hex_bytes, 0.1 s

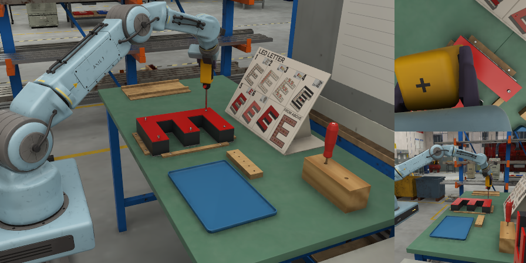R 61 385 1399, 18 80 57, 95 1 -31, 41. Base. Camera 622, 0 42 91, 100 -1 0

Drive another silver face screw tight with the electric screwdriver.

8018027F98008008008EC800800800
